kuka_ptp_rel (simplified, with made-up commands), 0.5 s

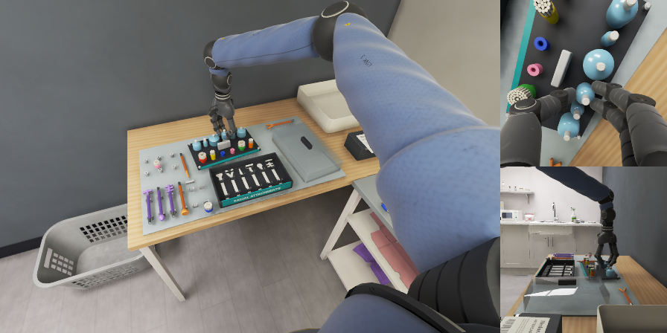R joints 95 25 -118 64 -66 15 109, 969 -255 65, 1 3 -100, 92 38 2, 21, tips 0 -22 176, 15 21 178, -15 21 178. Torso joints 699. Camera 133 -36 754, 63 -26 -73, -38 -93 0

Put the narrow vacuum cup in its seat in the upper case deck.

PTP_REL {A1 -0.88, A2 -0.12, A3 0.05, A4 -0.53, A5 0.52, A6 -0.38, A7 -0.23}
GRIP(6.5)
